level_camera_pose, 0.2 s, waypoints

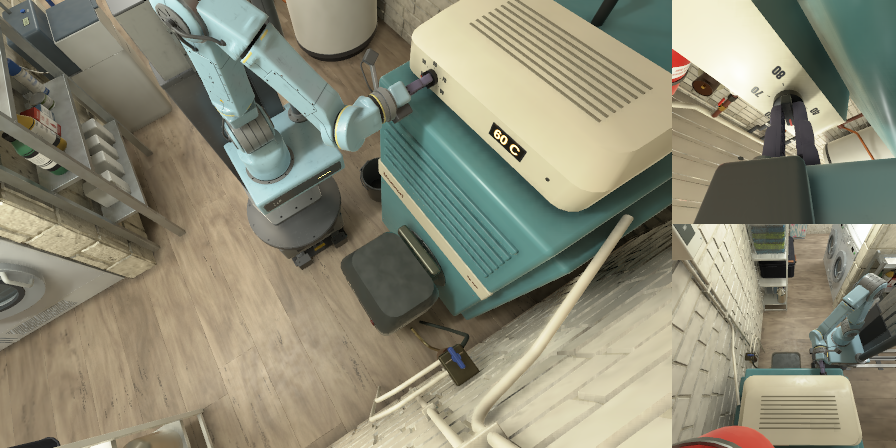R 111 513 526, 86 0 51, -25 87 42, 10. Base. Camera 1507, -13 91 39, 99 14 0
R528628381586500551475587542010 B500500500

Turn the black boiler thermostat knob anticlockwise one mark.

R527628381586500551475587542022
